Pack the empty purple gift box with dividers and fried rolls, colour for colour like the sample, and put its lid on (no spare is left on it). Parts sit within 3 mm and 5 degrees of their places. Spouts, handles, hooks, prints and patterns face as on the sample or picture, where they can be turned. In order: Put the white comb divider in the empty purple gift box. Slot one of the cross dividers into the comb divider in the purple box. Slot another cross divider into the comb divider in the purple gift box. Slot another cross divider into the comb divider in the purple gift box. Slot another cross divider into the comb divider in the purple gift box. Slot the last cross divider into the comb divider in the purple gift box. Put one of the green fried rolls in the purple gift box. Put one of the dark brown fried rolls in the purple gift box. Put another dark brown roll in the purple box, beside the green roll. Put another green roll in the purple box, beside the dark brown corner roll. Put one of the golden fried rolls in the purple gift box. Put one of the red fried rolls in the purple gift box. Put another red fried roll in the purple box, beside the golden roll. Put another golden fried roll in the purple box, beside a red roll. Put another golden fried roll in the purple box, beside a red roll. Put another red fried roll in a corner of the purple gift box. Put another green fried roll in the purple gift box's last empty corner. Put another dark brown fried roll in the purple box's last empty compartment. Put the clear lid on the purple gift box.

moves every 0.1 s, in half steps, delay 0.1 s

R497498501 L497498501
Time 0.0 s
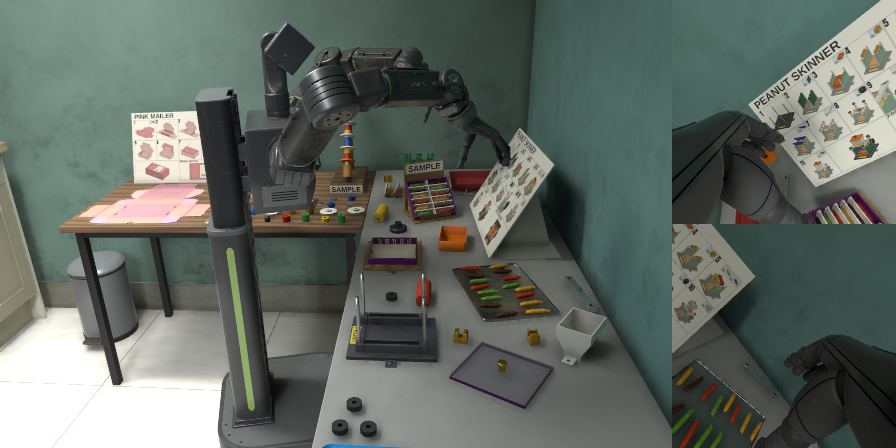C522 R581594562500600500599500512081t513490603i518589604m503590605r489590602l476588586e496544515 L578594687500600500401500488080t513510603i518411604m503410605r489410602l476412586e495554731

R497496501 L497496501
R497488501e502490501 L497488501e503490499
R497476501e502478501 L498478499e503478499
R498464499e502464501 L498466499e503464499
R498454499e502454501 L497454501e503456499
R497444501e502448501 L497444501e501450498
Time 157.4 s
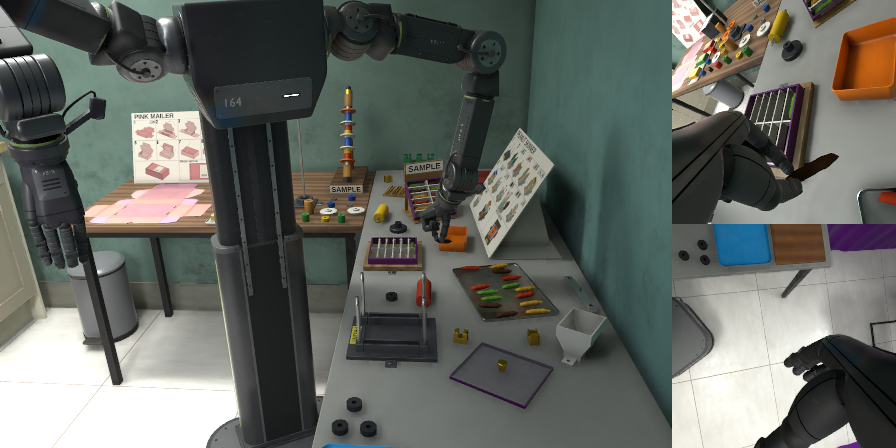C522 R408567425464571561537571439081t513490603i518589604m503590605r489590602l476588586e372486463 L562654595504599487561487421000t513469604i513450605m505463559r492465552l482467547e581534581

L469500526489456515500
L469500526489456515500
L469502526489456515500
L467504525488458514500
L467504523488458514500
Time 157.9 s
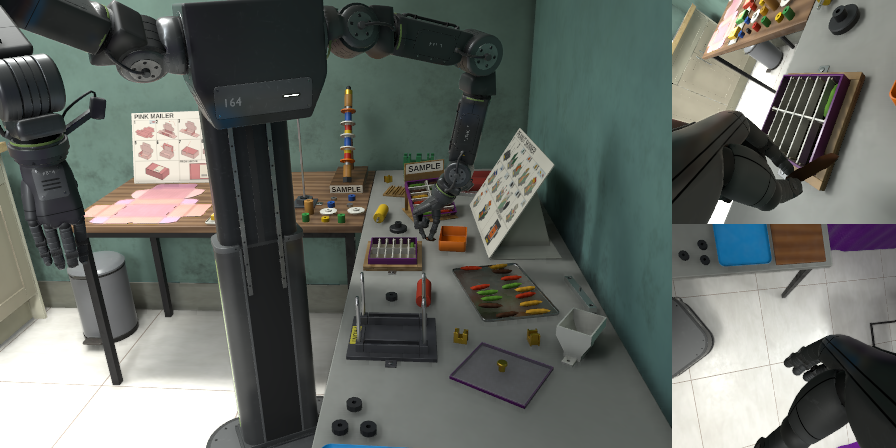C522 R408567425464571561537571439081t513490603i518589604m503590605r489590602l476588586e372486463 L554654601498598480586491449000t513469604i513450605m505463559r492465552l482467547e579536585

L467506523488456514500
L468510524489456515500
L470516525489458512500
L476524519491468509500
L482528515494476506500t501496499i500502499
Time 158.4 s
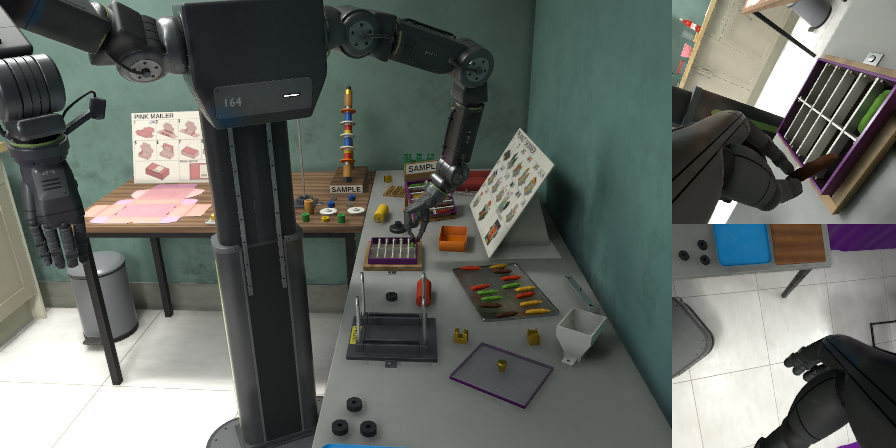C522 R408567425464571561537571439081t513490603i518589604m503590605r489590602l476588586e372486463 L548656605496596471597498477000t513469604i513450605m505463559r492465552l482467547e576542589

L489522508
hold
hold
hold
L499508502503502499500
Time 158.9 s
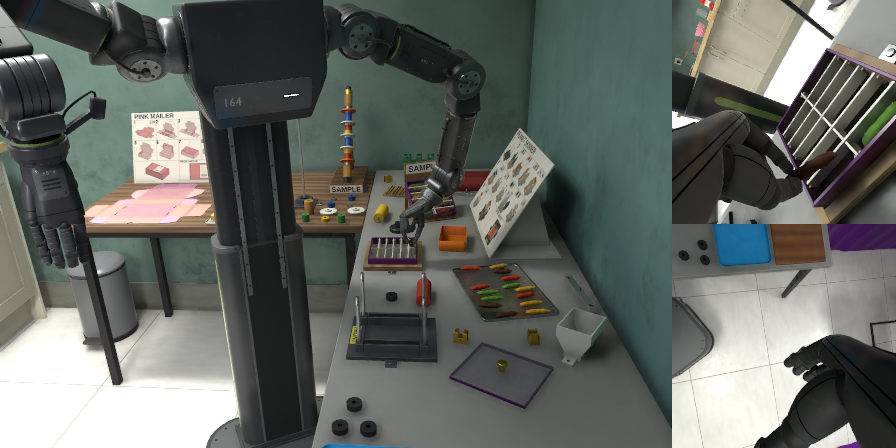C522 R408567425464571560537571440081t513490603i518589604m503590605r489590602l476588586e372486463 L546660607496595469599500487000t513468604i513449605m505463559r492465552l482467547e573548591

L501516503508502498500
L501524503
L501526503e492526489
L499528502
L500526500
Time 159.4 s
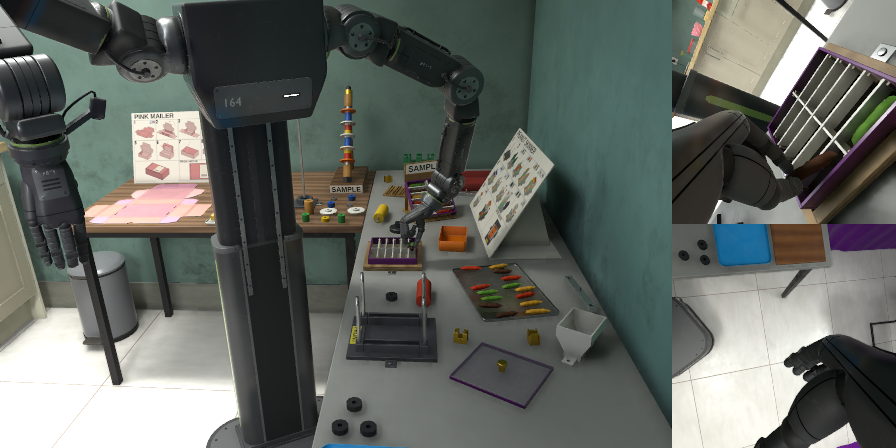C522 R408567425464571560537571439081t513490603i518589604m503590605r489590602l476588586e372486463 L546665607497596472599499486000t513468604i513449605m505463559r492465552l482467547e571552589

L497518501
hold
hold
L499500502
hold
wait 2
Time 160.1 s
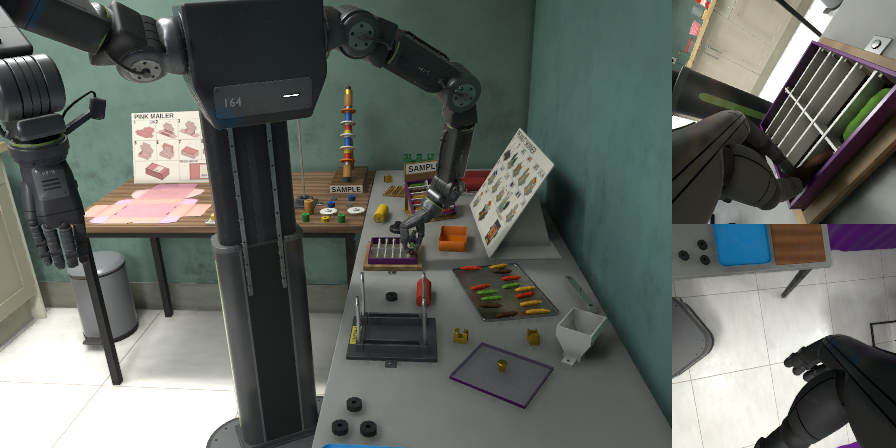C522 R408567425464571560537571440081t513490603i518589604m503590605r489590602l476588586e372486463 L546667607497596472599499486000t513468604i513449605m505463559r492465552l482467547e570555589

L501500503
hold
Lt500498500
Lt500499500i500501500
Lt500501500i500499500
Li500498500
Lt500502500i500498500
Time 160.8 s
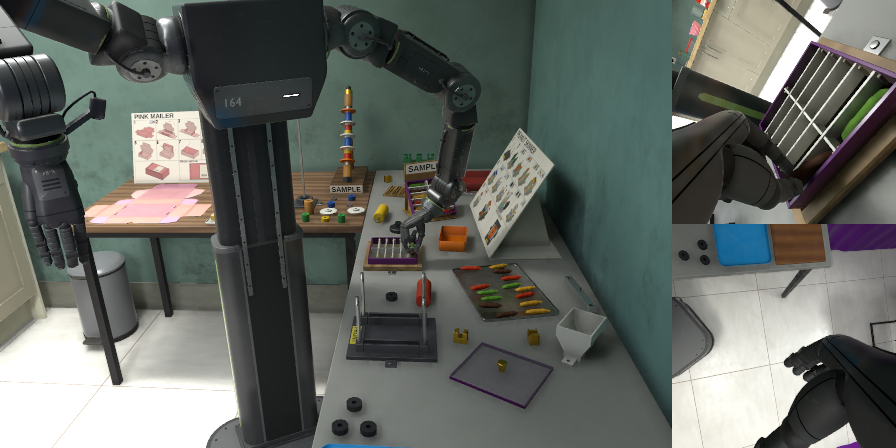C522 R408567425464571560537571439081t513490603i518589604m503590605r489590602l476588586e372486463 L546667607497596472599499486001t513469605i513448605m505463559r492465552l482467547e570555589

L499498502t500503500i500497500
Lt500506500m500500501r500500501l500500501
Li500499500m500500502r500500502
Lm500500503l500500501
Lt500502500r500500502l500500501
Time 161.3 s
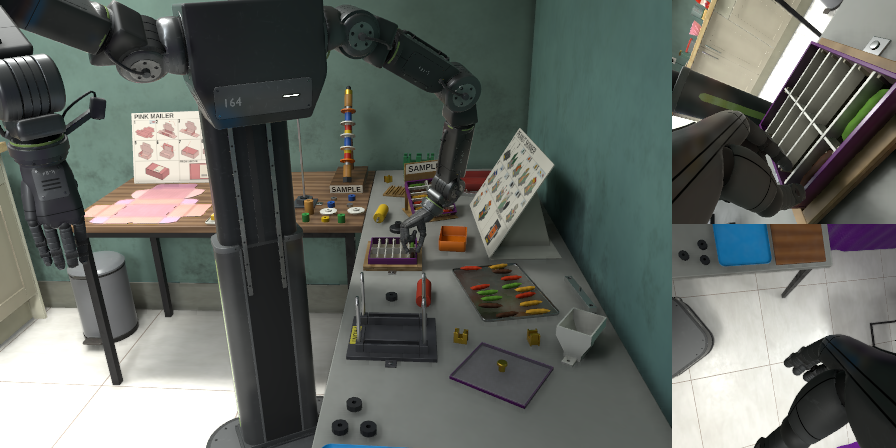C522 R408567425464571560537571439081t513490603i518589604m503590605r489590602l476588586e372486463 L546667607497596472599499486008t513475605i513445605m505463560r492465553l482467548e570555589

Ll500500501
Lm500500501l500500501
Lr500501501
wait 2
L498480499
L500458496501504498500
L512438475505514496500
L522434448508524493500
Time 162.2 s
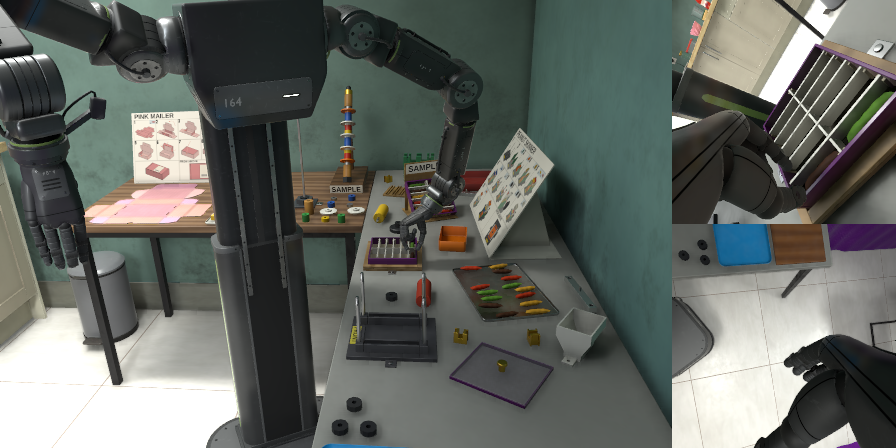C522 R408567425464571560537571439081t513490603i518589604m503590605r489590602l476588586e372486463 L546664607497596472599499486009t513476604i513446605m505463562r492466555l482467549e572551589

L532448426512534491500
L535468417513538489500
L538486411512540486500
L540496412512540486500
L541500411512542486500
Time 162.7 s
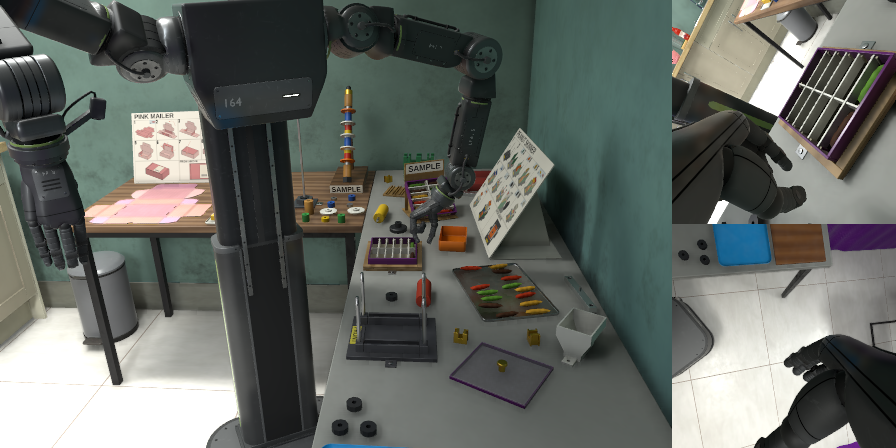C522 R408568425464571561537571440081t513490603i518589604m503590605r489590602l476588586e372486463 L553654592498598481592495462009t513476604i513446605m505463562r492466555l482467549e580536583

L543500412514542487500
L543500412515542485500
L543500412515542485500
L543500412514542483500
L541500411514542483500
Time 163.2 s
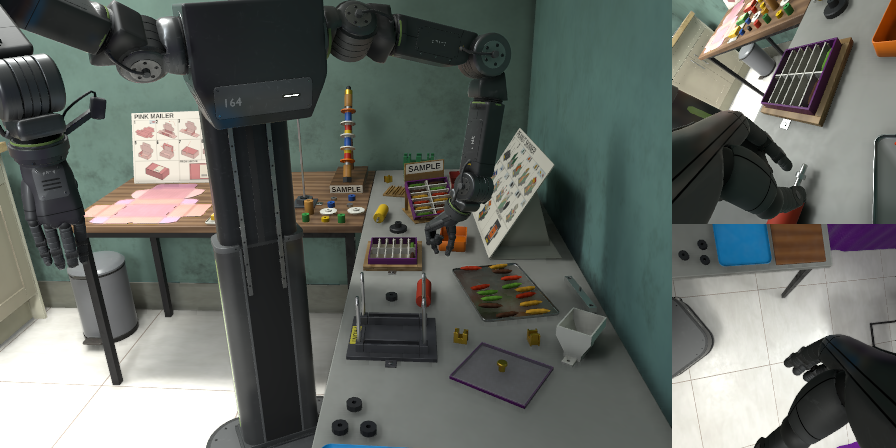C522 R408567425464571560537571439081t513490603i518589604m503590605r489590602l476588586e372486463 L562654572503600491575492434009t513476604i513446605m505463562r492466555l482467549e582537575

L540500412513540485500e502524430
L538500411513540485500
L538500411515542485500
L538500411515542485500
L537506413514542487500
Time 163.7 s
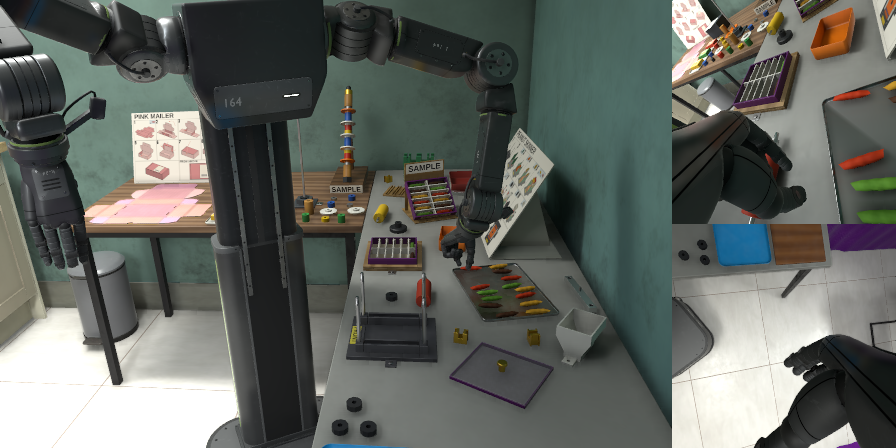C522 R408567425464571560537571439081t513490603i518589604m503590605r489590602l476588586e372486463 L571654553513599499550493414009t513476604i513446605m505463562r492466555l482467549e582542560

L537514413512540486500
L534536418512538486500
L530556425511536488500
L519566449508526491500
L510562474
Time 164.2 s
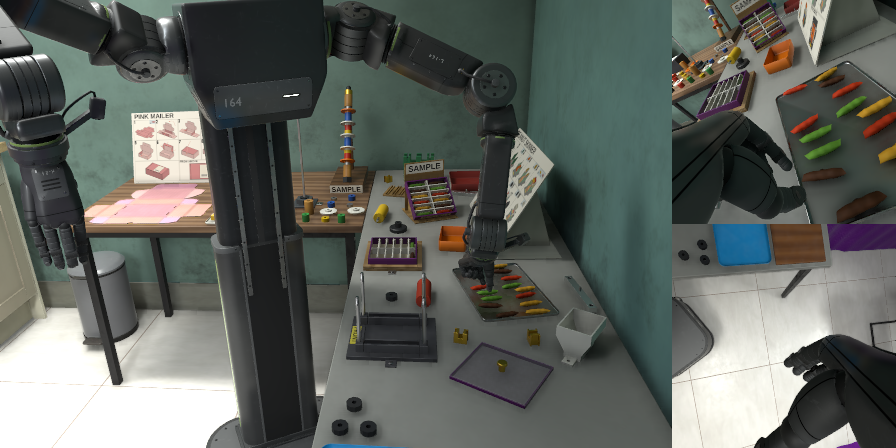C522 R408568425464571560537571439081t513490603i518589604m503590605r489590602l476588586e371486463 L580661532524597504519500402009t513476604i513446605m505463562r492466555l482467549e574555538

L501542494
L499520502
hold
hold
hold
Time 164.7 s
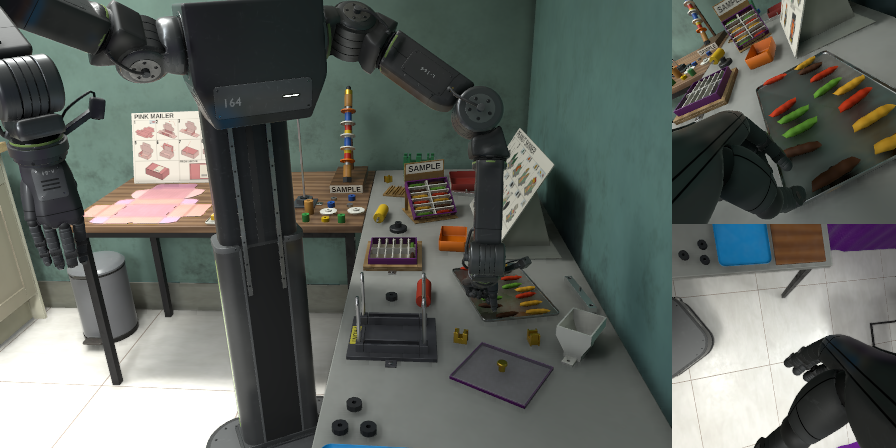C522 R408567425464571560537571439081t513490603i518589604m503590605r489590602l476588586e371486463 L581668530526597504515500401009t513476604i513446605m505463562r492466555l482467549e570560536

L509504500
L521508500500498500500
L527516501500496500500
L524522502502496501500
L515524502
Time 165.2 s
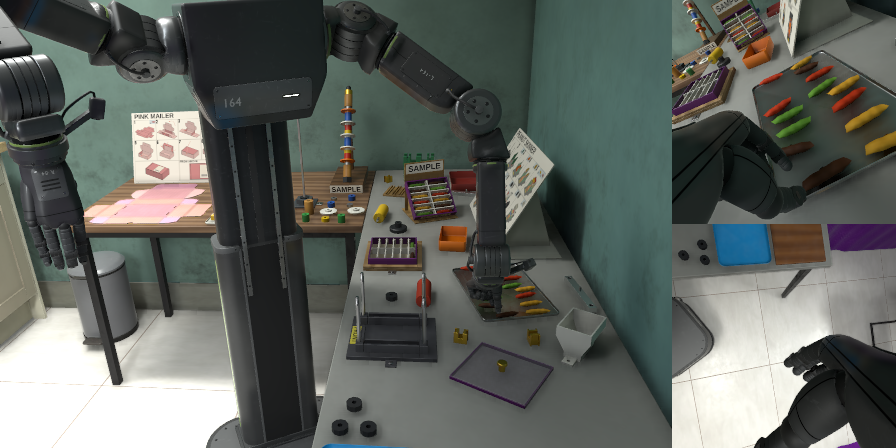C522 R408568425464571561537571440081t513490603i518589604m503590605r489590602l476588586e371486463 L584669530525597504516500401009t513476604i513446605m505463562r492466555l482467549e569561535

L507524499
L502516501
hold
L499500502498500499500
Lt500497500i500501500
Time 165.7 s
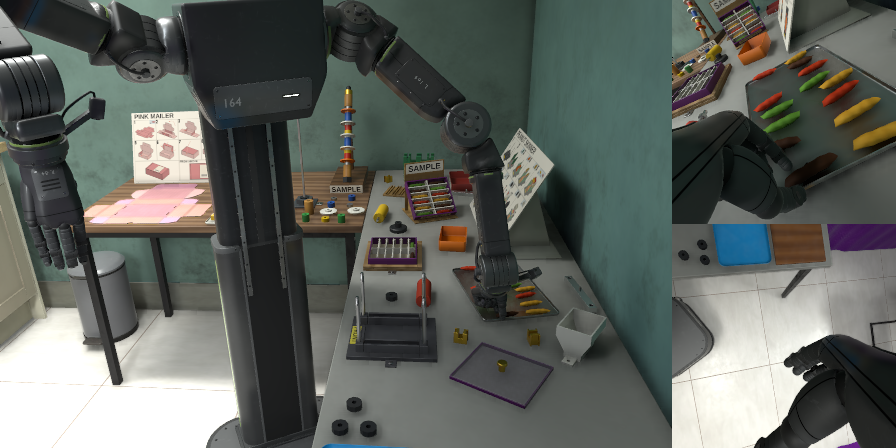C522 R408568425464571561537571440081t513490603i518589604m503590605r489590602l476588586e371486463 L586674530525597506518501402009t513476604i513446605m505463562r492466555l482467549e564567534

Lt500495500i500504500
Lt500495500
Lt500495500i500504500
Lt500495500i500504500
Li500504500
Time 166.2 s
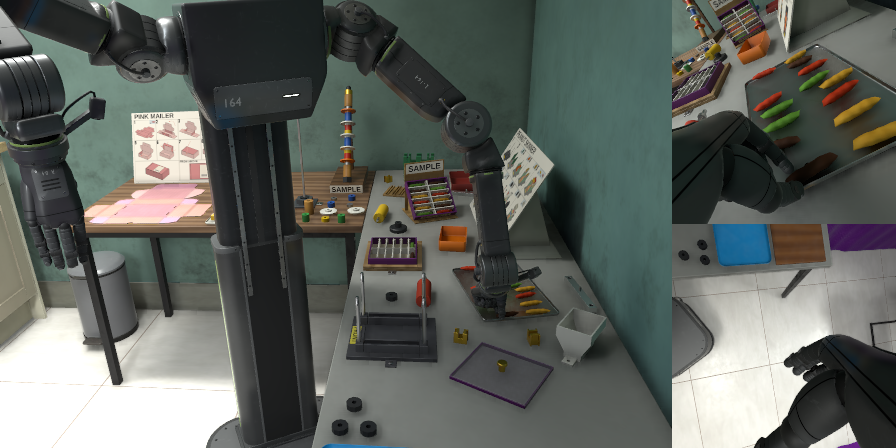C522 R408568425464571561537571440081t513490603i518589604m503590605r489590602l476588586e371486463 L586674530525597505518500402002t513471605i513449605m505463562r492466555l482467549e564566534

Lt500497499i500503499
Lm500500498r500500498l501500499
Lt500494498i501505498m500500497l501500498
Li501505499r500500498
Lm500500498r500499498
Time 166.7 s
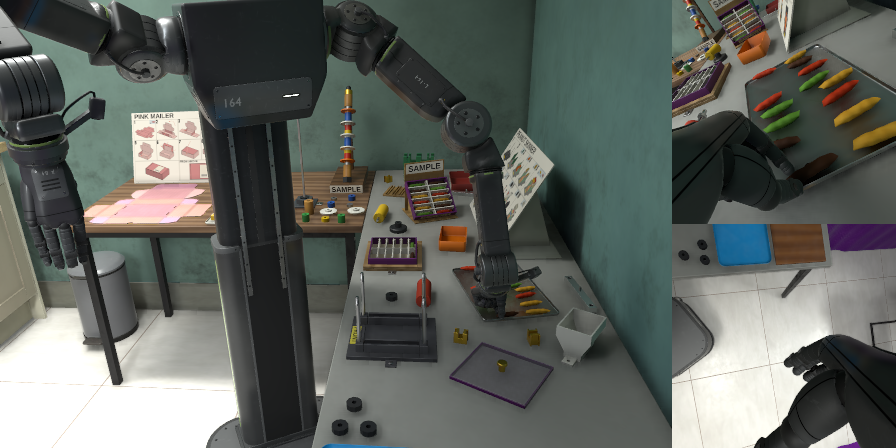C522 R408568425464571561537571440081t513490603i518589604m503590605r489590602l476588586e371486463 L586674530525597505518500402000t513469605i513451605m506463561r492466554l482467549e564566534

hold
hold
L499482502
L498458503
L497428514499496502500
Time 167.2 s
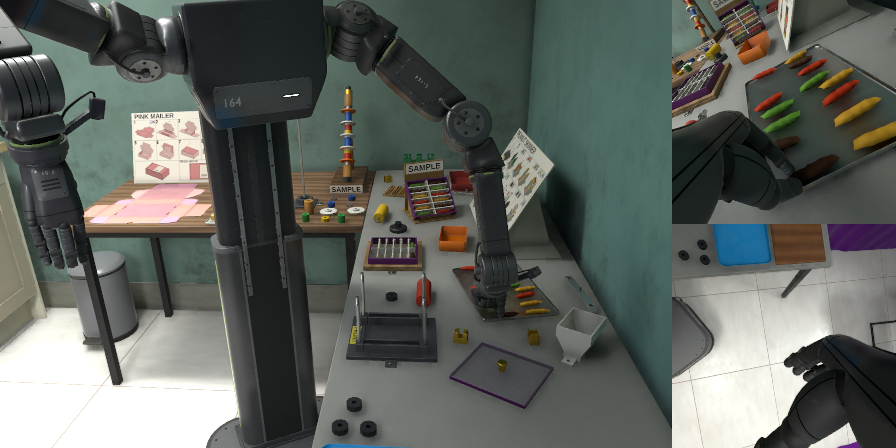C522 R408568425464571561537571440081t513490603i518589604m503590605r489590602l476588586e371486463 L586673530525597505518500402000t513469604i514451606m506463559r492466552l483467547e565566534

L489408528496490503500
L476412555494478506500e568410568
L464430581491470509500e555422581
L456458599489464512500
L452478606488460514500
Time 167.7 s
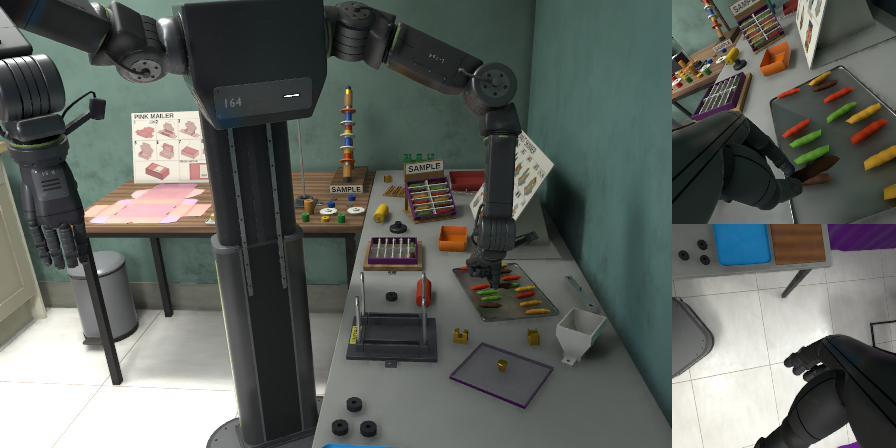C522 R408568425464571561537571440081t513490603i518589604m503590605r489590602l476588586e371486463 L582657538523597504527497404000t513469604i514451606m506463559r492466552l483467547e579548546

L450492610488458514500
L450496610488458514500
L452498611488460514500
L452498611488460514500
L453498609488460514500t501496499l500500499
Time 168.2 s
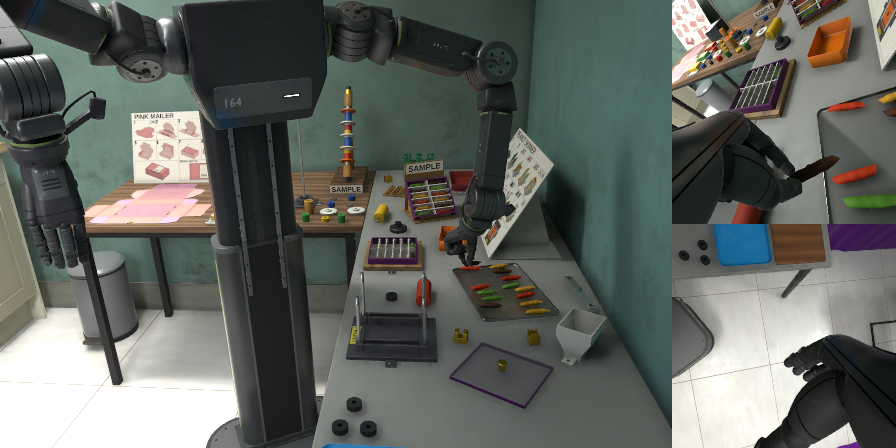C522 R408567425464571561537571440081t513490603i518589604m503590605r489590602l476588586e372486463 L571654563511599499558493419000t513469604i514451606m506463559r492466552l483467547e583539569

L451498608486460513500
L449500607486460513500
L448498609488460514500
L451498608489460512500
L453498609489460512500
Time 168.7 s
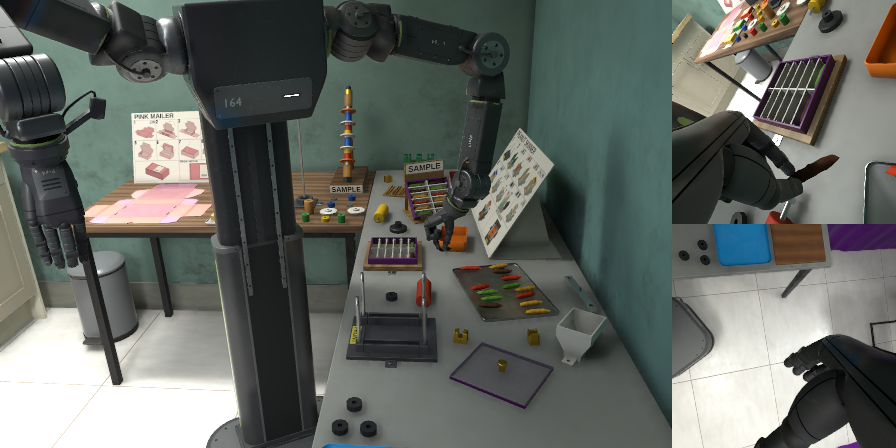C522 R408567425464571561537571439081t513490603i518589604m503590605r489590602l476588586e372486463 L559654587503600491581493441000t513469605i514451606m506463559r492466552l482467547e581535580

L453498609487460511500
L453500609487460511500
L452502606487462511500
L455504601487462511500
L461508590488466509500
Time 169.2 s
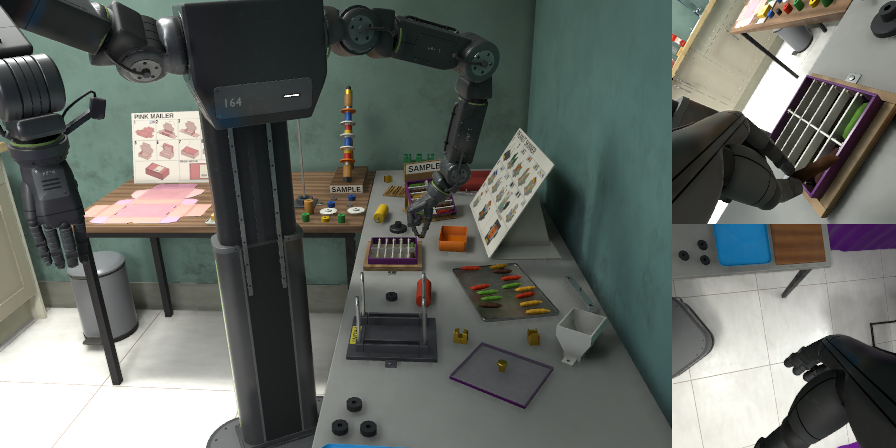C522 R408567425464571561537571439081t513490603i518589604m503590605r489590602l476588586e372486463 L550654608498599484594496466000t513469605i514451606m506463559r492466552l482467547e578539587

L466516577490470506500
L473526556493480505500
L481532538495488502500
L489526519497494501500
L493514508
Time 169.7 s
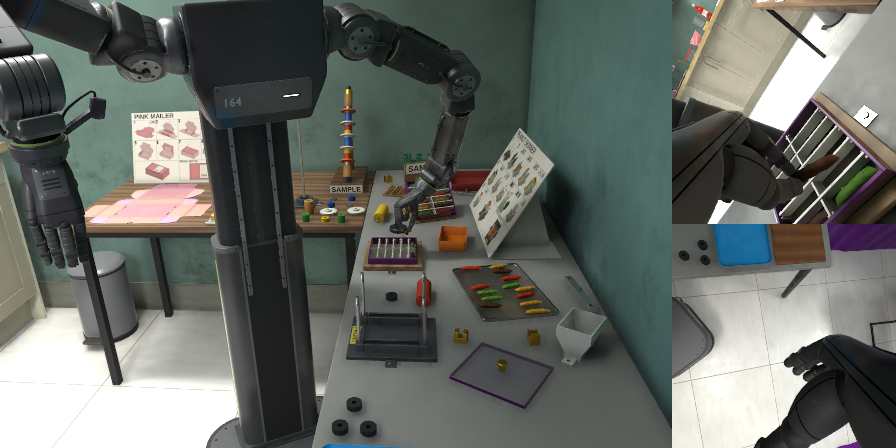C522 R408567426464571560537571439081t513490603i518589604m503590605r489590602l476588586e372486463 L543658623496597476599500485000t513469605i514451606m506463559r492466552l482467547e570550594

hold
hold
hold
L499508502503496502500
L498516503505494503500
